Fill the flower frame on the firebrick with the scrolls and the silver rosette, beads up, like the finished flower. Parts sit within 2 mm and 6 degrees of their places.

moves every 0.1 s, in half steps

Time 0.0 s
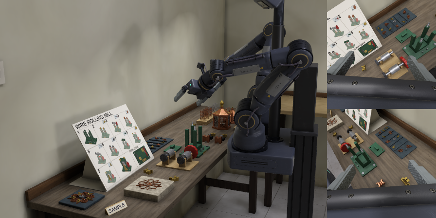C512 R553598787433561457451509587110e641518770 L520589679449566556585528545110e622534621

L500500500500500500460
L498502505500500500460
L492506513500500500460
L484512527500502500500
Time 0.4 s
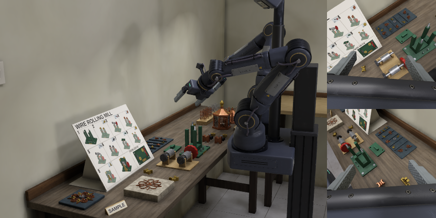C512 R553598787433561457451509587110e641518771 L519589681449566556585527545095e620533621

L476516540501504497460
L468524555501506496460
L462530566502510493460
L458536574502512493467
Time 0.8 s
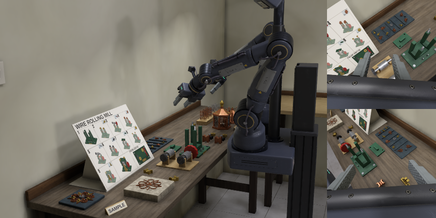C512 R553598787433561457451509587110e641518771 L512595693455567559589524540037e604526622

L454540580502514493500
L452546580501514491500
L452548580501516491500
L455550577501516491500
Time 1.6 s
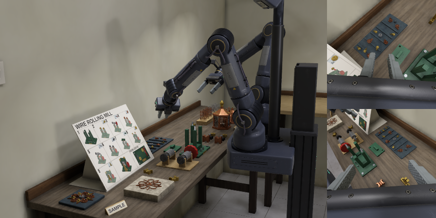C512 R552598787433561457451509587110e641518770 L493615723478571566597511521026e552522647

L460560569501516491500
L460562567501516491500
L462564566501514491500
L465564563499514492500
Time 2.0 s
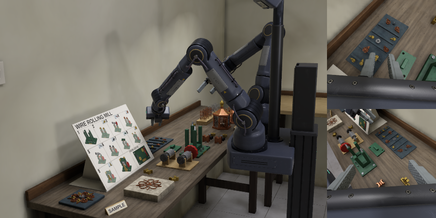C512 R552598787433561457451509587110e641518770 L485629737490572568599504509026e533532660

L467562558497512492500
L473556550498510494500
L480546539501508496500
L486532526
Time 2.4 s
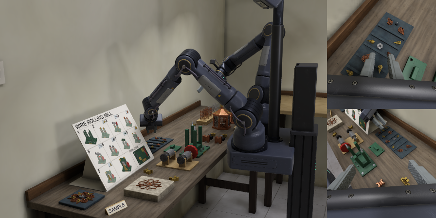C512 R552598787433561457451509587110e641518770 L478642749500573568600499501026e522543671

L491522516
L498512507
hold
hold
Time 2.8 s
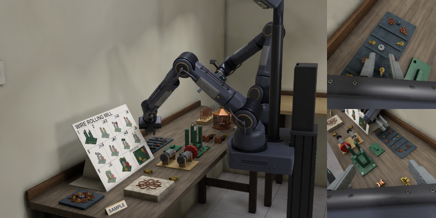C512 R553598787433561457451509587110e641518770 L478644750500573568600499501026e520546673

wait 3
L502496499
hold
hold
L502500499
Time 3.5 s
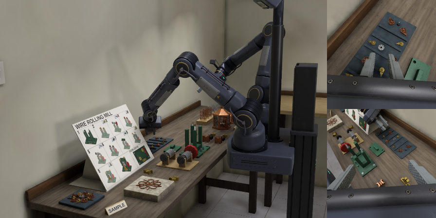C512 R552598787433561457451509587110e641518770 L478644750500573568600499501026e520546673

L502514512498500501500
L503532527
L502544537
L501546540
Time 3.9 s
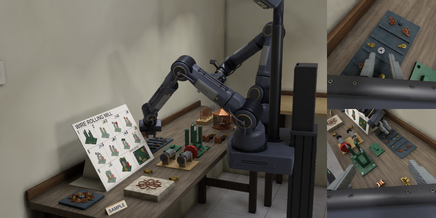C512 R552598787434561457451509587110e641518770 L478651756500574567600499501026e518550677

L501544540498500501500
L502538535
L502532529
L502524523
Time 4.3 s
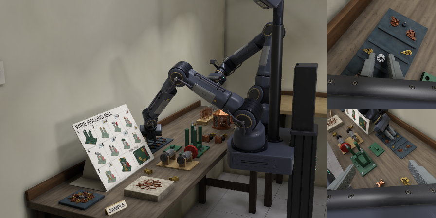C512 R552598788433561457451509587110e641518770 L478659763500575567600500501026e515558684

L501516515
L501510508
hold
L502500499
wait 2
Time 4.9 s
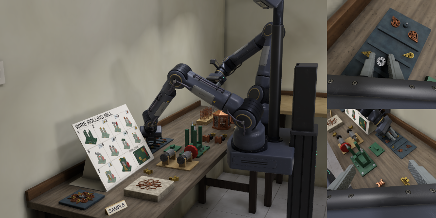C512 R553598787433561457451509587110e641518770 L478661765500575567600500501026e514560686

L501498497500500500493
hold
hold
hold
L502500499501500502493
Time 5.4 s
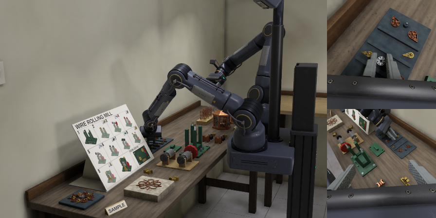C512 R552598787433561457451509587110e641518770 L478661765500575567600500501017e514560686

hold
hold
hold
L501488497499500498493
L502474493499498498504
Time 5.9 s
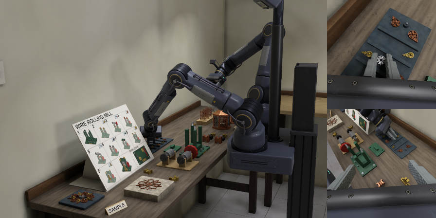C512 R552598787434561457451509587110e641518770 L478661765499575567600500501017e514560686

L500454487500494500500
L500440477500490500500
L500426462498484501500
L501418449498480501500
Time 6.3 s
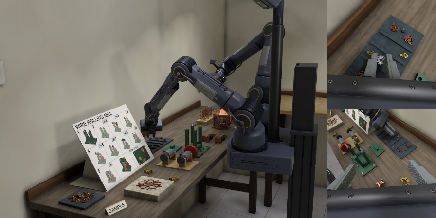C512 R552598787434561457451509587110e641518770 L478649761495575566600500508017e520550682

L500414434496476499500
L499420424496474499500
L498426414496472499500
L499436405496470499500
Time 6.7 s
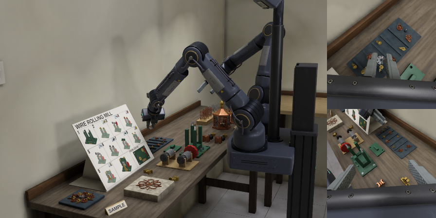C512 R553598787434561456451509587110e641518770 L477633745483577562596500527017e532534673

L501448398495470498500
L501460392495470498500
L499472386495468498500
L497482382496466499500
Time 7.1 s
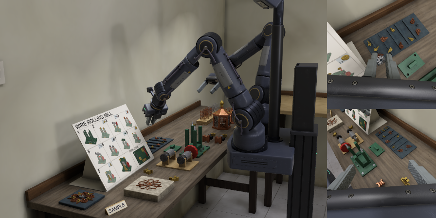C512 R552598787434561456451509587110e641518770 L477624724471579554588500548017e545524663

L498494384495468498500
L499500382495466498500
L499506382497466497500
L499510382497466497500
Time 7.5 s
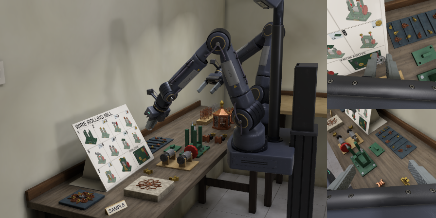C512 R552598787434561457451509587110e641518771 L477623702461580545576500565017e553521654

L500516384497466497500
L500520384495466498500
L499522382496466495500
L499522382496466495500
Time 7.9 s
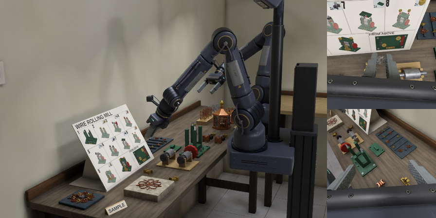C512 R552598787434561457451509587110e641518771 L477627675453582531556500583017e556520648

L501524386497468497500
L501526386497468497500
L500528384497468497500
L500528384499468496500
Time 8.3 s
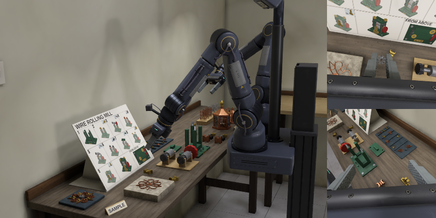C512 R552598787434561457451509587110e641518771 L477633651449584518535501594017e555521643

L501530386499470496500
L502530389499474496500
L501532394499476496500
L502534408499478496500
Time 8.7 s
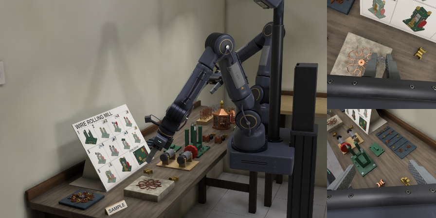C512 R552598787434561457451509587110e641518771 L477639628449586508516500599017e550525639

L502540427499480498500
L502540451497486499500
L502532474498492501500
L502524489500496500500
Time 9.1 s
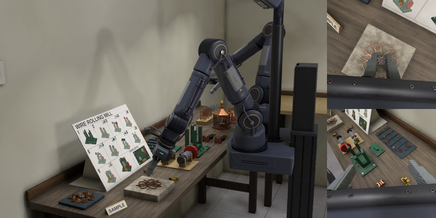C512 R552598787434561457451509587110e641518771 L477647617450586502506501600017e543530634

hold
hold
L501498502
hold
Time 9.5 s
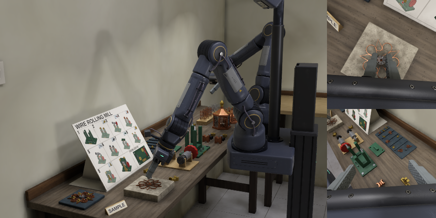C512 R552598787434561457451509587110e641518771 L477649617450587502505501600017e542531633

L501500502501500502500
L501502502501502508500
L502504499501502515500
L504504499502500518500
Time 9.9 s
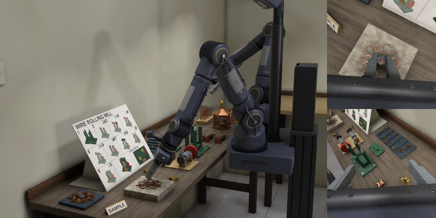C512 R552598787434561457451509587110e641518771 L477650617446584503505500600017e544532629

L503504497500500519500
L502506499500500517500
L501508497500500513500
L501508497499500509500
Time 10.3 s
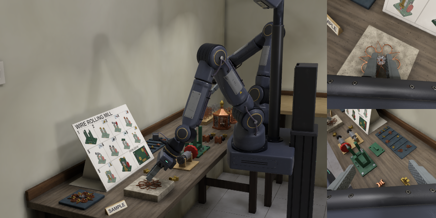C512 R552598787434561457451509587110e641518771 L477651617436577503505500600017e541534628

L501508497
L502510499
L502510499
L502510499
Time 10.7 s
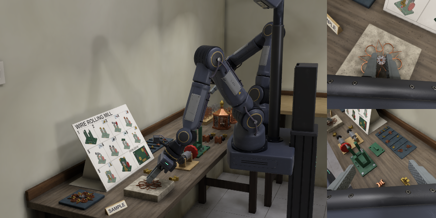C512 R552598787434561457451509587110e641518771 L477654616435576503505501600017e539535628

L503508501
L501506502
hold
L502500499
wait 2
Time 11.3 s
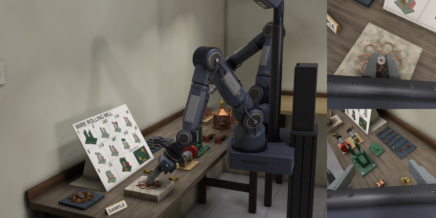C512 R552598787434561457451509587110e641518771 L477655617435576503505501600017e537536628

L502500499500500500513
hold
hold
hold
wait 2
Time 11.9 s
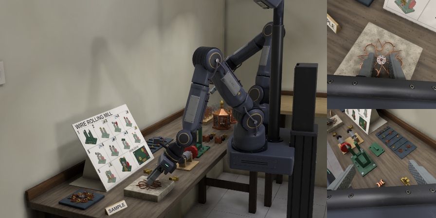C512 R552598787434561457451509587110e641518771 L477655616435576503505501600030e537536628

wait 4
L503498501
hold
hold
hold
L503486501500500500497
L504472505
L505456515502496499500
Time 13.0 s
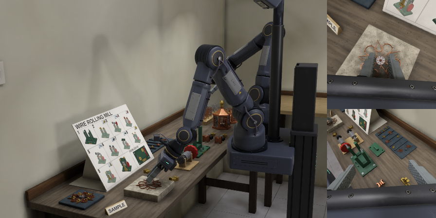C512 R552598787434561457451509587110e641518771 L477652617435576502505501600028e540534628

L507444527504494499497
L507428544506492498500
L505420557507492495497
L505424564507490495500
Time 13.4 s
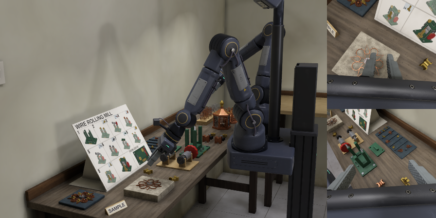C512 R552598787434561457451509587110e641518771 L478637627437577502499497600022e553526631

L505432564505490496497
L505444562506492498500
L503458552506494498497
R502498499 L504472541504494499500e520488521
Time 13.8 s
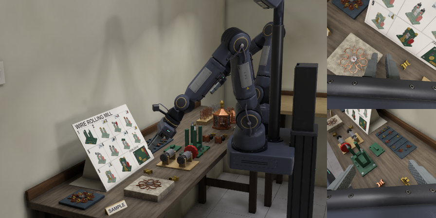C512 R553598787434561457451509587110e641518771 L479627637438578501494493600016e565521635

L502476537504494499497e514490521
L501474540504494499500
L502472544504494499500
L503470564506492498500
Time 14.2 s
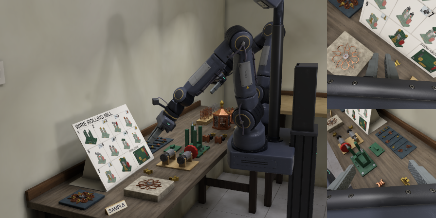C512 R552598787434561457451509587110e641518771 L479622646439579500488491599013e568519637

L504468596509490497500
L503480613511486496500
L504498615511486496500
L506518614511486496500
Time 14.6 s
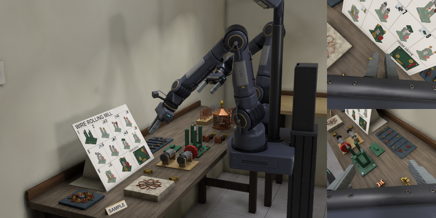C512 R553598787433561457451509587110e641518771 L479618666441581501480485597013e566518641

L506530614511486496500
L505540613511484496500e456504611
L506544608512484498500
L507546606512486498500
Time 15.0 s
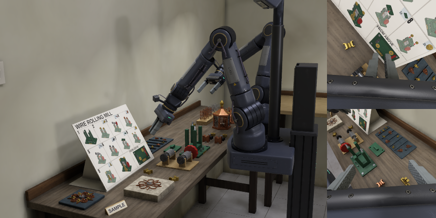C512 R552598787433561457451509587110e641518770 L480627693443582500468477592013e557519663

L506546604512486498500
L505548606510486499500
L505544606510488499500
L505540600510490499500
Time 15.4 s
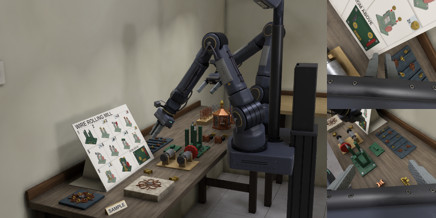C512 R552598788433561457451509587110e641518770 L480637715444583501459471587013e552525686

L504536590508490499500
L503534575508492499500
L501530559506494498500
L499522539
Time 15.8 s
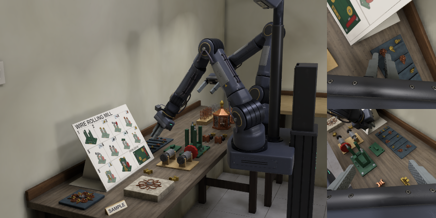C512 R553598788433561457451509587110e641518770 L481644730444583501454468583013e550532698

L498516520
L500508506
L500502500
hold
hold
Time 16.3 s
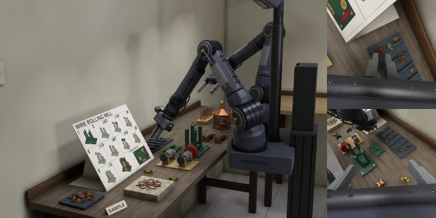C512 R553598788433561457451509587110e641518770 L480646732444583501454468583013e549534701

hold
hold
L501498496
hold
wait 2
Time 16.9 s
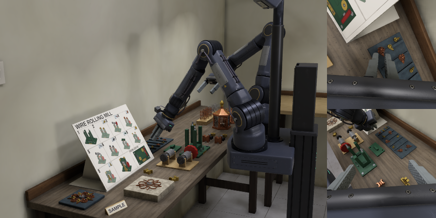C512 R553598788433561457451509587110e641518770 L480646731445583501454468583013e549534701

L487520498
L474540498
L467550497
L470546498
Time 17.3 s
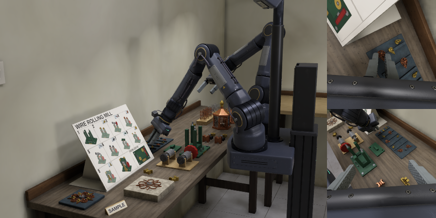C512 R552598788433561457451509587110e641518770 L476653731445583501454468583013e545539705

L476538498
L482526498501500502500
L487518498
L493510498
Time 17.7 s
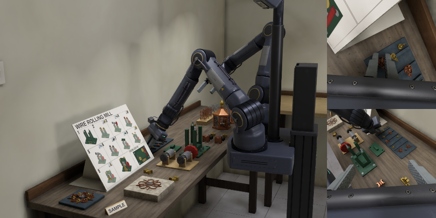C512 R553598788433561457451509587110e641518770 L471659731444583501455468583013e542545710

L497504499
hold
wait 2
L501498497500500500497
hold
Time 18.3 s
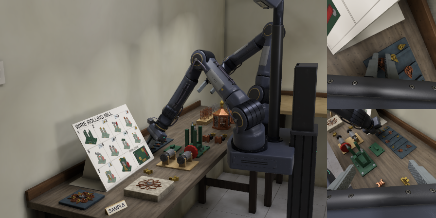C512 R553598788433561457451509587110e641518770 L471660731444583501455468583013e542546710

hold
hold
L501500497500500500497
hold
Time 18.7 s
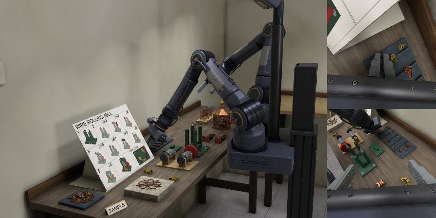C512 R553598788433561457451509587110e641518770 L471660731444583501455468583005e542546710

hold
hold
L501500497500500500497
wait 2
L501488496500500500506
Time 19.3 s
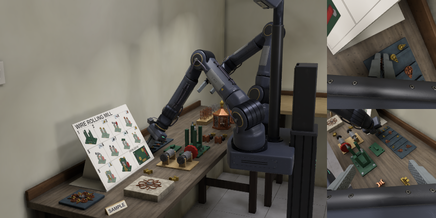C512 R553598788433561457451509587110e641518770 L471660731444583501455468583004e542546710

L501474491
L510456486500496500500
L522446478498492501500e524458471
L534430471497488503500e539448467
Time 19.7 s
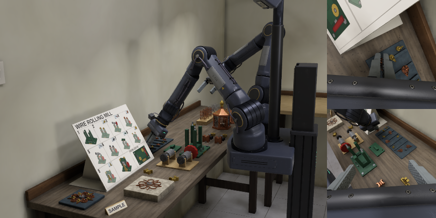C512 R552598787434561457451509587110e641518770 L473652729444583499453468582005e544540705

L546420463493486505500e548442456
L554414454492482503500e553440446
L558414448492480503500e555444439
L558416442491480503500e554448435
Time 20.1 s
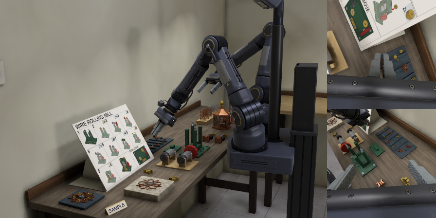C512 R553598788433561457451509587110e641518770 L483635720443581489444471577005e555527694

L558420435491478503500e550454432
L556422430490476501500e547460429
L554422424490476501500
L550426417490476501500
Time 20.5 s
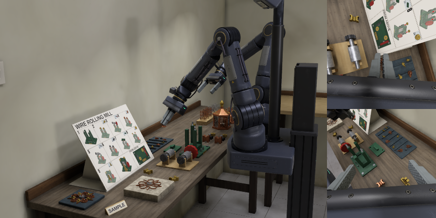C512 R553598787434561456451509587110e641518770 L495619707444579475433475570005e566519679

L543432411488476502500
L540436401488474502500
L534442397487474500500
L528448391487474500500
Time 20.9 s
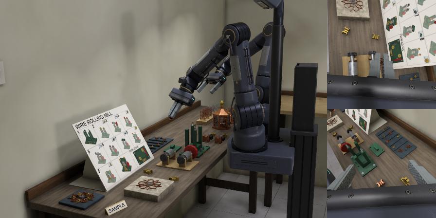C512 R553598787434561456451509587110e641518771 L503606688449576460422479559005e571515660

L522454387487474500500
L516464382487472500500
L510474382489472499500
L502486379489474498500
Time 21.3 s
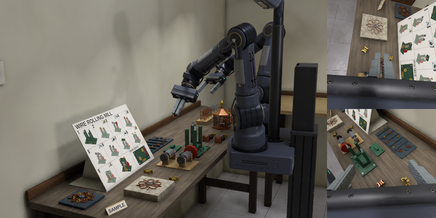C512 R553598787434561456451509587110e641518770 L507599665458573446413483546005e573517642

L496498379489474498500
L488514381487474498500
L482526388487476498500
L473542397489476498500
